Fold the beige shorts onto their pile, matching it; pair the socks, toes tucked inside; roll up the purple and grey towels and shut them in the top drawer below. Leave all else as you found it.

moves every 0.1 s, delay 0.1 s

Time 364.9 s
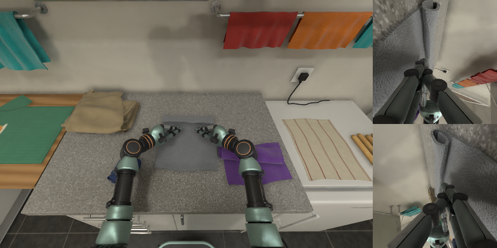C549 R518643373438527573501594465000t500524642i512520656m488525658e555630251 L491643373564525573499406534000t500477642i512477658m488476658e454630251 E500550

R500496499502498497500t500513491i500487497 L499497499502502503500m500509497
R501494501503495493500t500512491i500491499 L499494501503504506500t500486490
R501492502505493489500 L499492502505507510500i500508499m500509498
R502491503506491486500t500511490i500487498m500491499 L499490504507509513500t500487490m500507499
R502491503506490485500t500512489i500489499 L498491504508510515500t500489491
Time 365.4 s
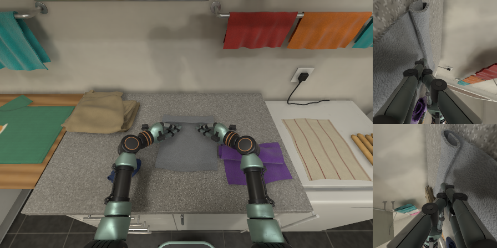C549 R519640375435533568520594474000t500523642i512519657m488524658e557630255 L490640375567530568518405525000t500475642i512475658m488478656e452629255 E500550

R502491503506490485500t500514487i500490499 L498490504508510515500i500507500m500507500
R501491503506490486500i500492499 L498491503507510514500t500488489m500507500
R501492503507489486500t500515486i500492499m500493499 L498492503507510514500t500487488m500508500
R502492503507489486500t500516485i500493499 L498493503507511514500m500506500
R502493503507489486500t500515486m500494500 L499494503507511513500t500487487m500506500
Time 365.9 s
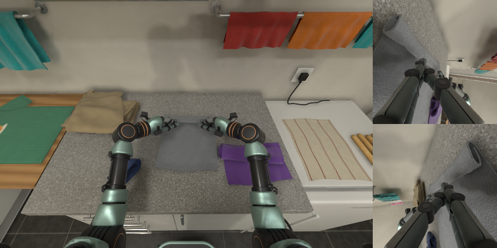C549 R519637376432541561545589490000t500523641i512521657m488523658e560628262 L490637376570539560543410509000t500477641i512475658m488477658e450628263 E500550

R502493503506488486500t500513487i500492499 L499493504507511513500t500486486m500504500
R501494503506488486500t500513486 L498494504507512513500t500487487
R501495503506488487500 L498494503507512513500t500487487m500506499
R501495503507488487500t500513487i500496500 L498494503507511513500i500509499
R502494503507488487500t500514486i500496500 L499494503507511513500t500485485i500506499m500504500
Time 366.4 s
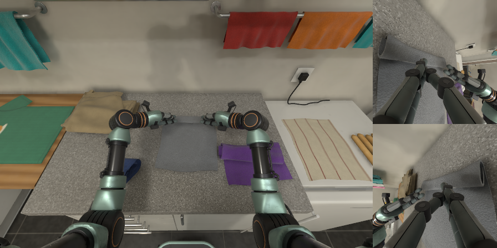C549 R520634378432551552565575512000t500521641i512520657m488522658e561626271 L489634378571549551563423487000t500479641i512477658m488478657e448625271 E500550

R502495503506487487500t500514487i500495499 L499495503507512512500t500487487i500506499
R502496503506486487500t500514486i500493499m500492499 L499496504507513512500
R501496503506487488500t500514487m500495499 L498496504507513512500t500488488i500508499m500502500
R501496503506487488500 L498496504507513512500t500487487i500508499m500503500
R501496503506487488500t500515487 L498496503507513512500t500487488
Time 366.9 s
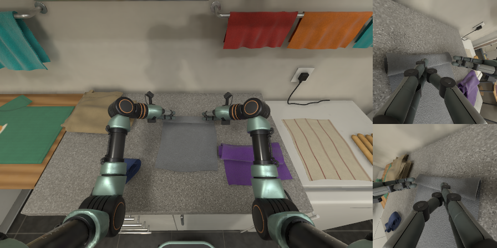C549 R521633380433561542574557536000t500519641i512519657m488520657e561622279 L488633381569559542572441463000t500479640i512479657m488478658e448621279 E500550

R501497503506486488500t500514488m500493499 L499497503506514512500m500504500
R501498503505486489500 L499497503506514512500t500487489m500504500
R501498503505485489500t500515488 L499498504506514512500
R502498503505485489500t500514489 L499499504506514511500
R502498503505485489500t500514490 L499498504506514510500
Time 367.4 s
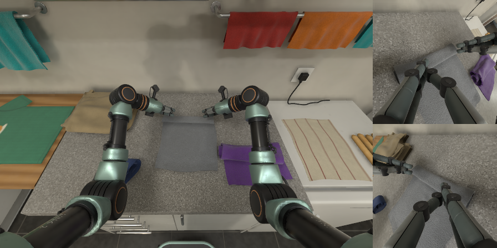C549 R522633382437571532571537560000t500519641i512519657m488520657e560616287 L487633383565569531570462440000t500480641i512480657m488479658e449615288 E500550

R501498503505485490500t500515489i500494498 L499498503505514510500t500487488
R500498503505485490500t500514490i500494498 L499498503505514510500t500486488
R501498503505485490500t500514490i500494497 L498498504505515511500t500487488
R501499503504485491500t500514490i500494497 L498499504505515510500m500502500
R502498503504484491500t500513491m500494499 L499498503505516510500
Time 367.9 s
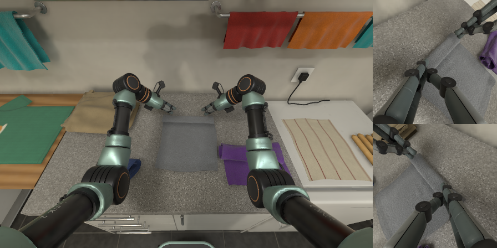C549 R522633384443579522557519580000t500521641i512518656m488521657e558610295 L486632385559578522557480420000t500480641i512480657m488479658e450608295 E500550

R501498504504483491500t500512490i500494498 L499499503504516510500t500486487m500503500
R501498503503484491500t500511491i500496500m500492499 L499498504504516509500t500487488m500505500
R501498503503483491500t500514487 L499498504504516509500t500486487
R501498503503483491500i500495500 L498498504504516509500t500487488
R501498503503483492500t500514487i500491499 L499498503503516509500m500504500
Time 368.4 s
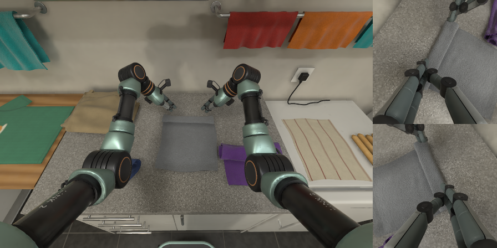C549 R523633386451587510531507595000t500523641i512520657m488523658e555602302 L485633387550586511533493406000t500480641i512480657m488479658e452600303 E500550

R501498503502483492500t500513488i500492500 L499498503502516508500t500487489i500506500
R501498503502483492500t500511489i500494500 L499498504502517508500t500486488
R501498503502483493500t500513487 L499497504502517508500t500487489i500505500
R501498502502486494500t500514488i500493499 L499498502502513506500t500487488i500505500m500502500
R501498501501491496500t500517486 L499498500502509504500t500486488i500507499
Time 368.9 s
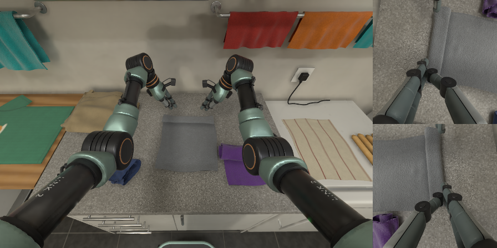C549 R524632388462592500501500600000t500521641i512520658m488521657e553593308 L484632389539592501504499400000t500480641i512479658m488479658e454589309 E500550

R500498499500495498500t500513490i500494498 Lt500487488i500508499m500503500
Ri500494498 L500498499t500486487i500507499
Rt500512491i500493498 Lt500487488i500506499
Ri500494497 Lt500486487
Rt500515489i500494497 Lt500488489i500502500m500506499
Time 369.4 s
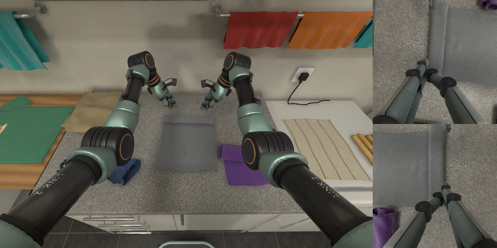C549 R524632388463593499498501600000t500521642i512519657m488521657e553591310 L484632390538593501501500400000t500480640i512480657m488479658e455588310 E500550

Rt500513491 Lt500496495i500493500m500497500
Rt500513489i500494498 Lt500529511i500476500m500475499
Rt500510491i500496500m500493499 Lt500562513i500454492m500460495
Rt500513488 Lt500592503i500456492m500450490
Rt500511490i500495500m500492499 Lt500570495i500461488m500467491
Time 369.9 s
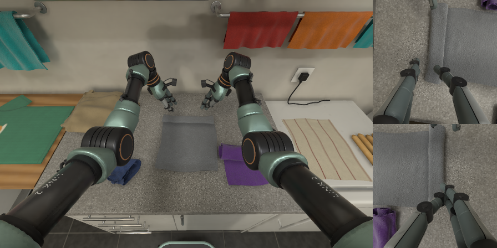C549 R524632388463593499499501600000t500523641i512519656m488522657e553591310 L484632390538593501501500400074t500537654i512446655m488445654e455588310 E500550

Rt500513489i500495500m500492499 Lt500542490i500479492m500478492
Rt500511490i500492499 Lt500515494m500490496
Rt500512488i500494500 Lt500504498
Rt500511490i500499500m500497500 Lm500499500
Rt500499498i500508501m500506501 Lt500499500m500501500
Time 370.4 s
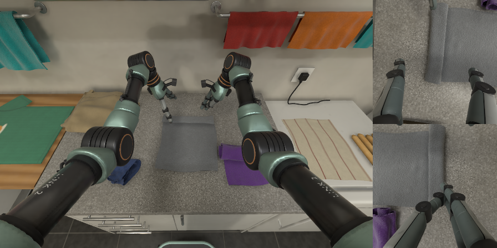C549 R524632388463593499499501600000t500522641i512520657m488522658e553591310 L484632390538593501501500400126t500577645i512431650m488423647e455588310 E500550

Rt500467511i500527499m500523499
Rt500434512i500540495m500536495
Rt500413504i500550489m500543491 Li500495497
Rt500430493i500536490 Li500495497
Ri500523492m500522493 Lt500499501i500495497m500501500
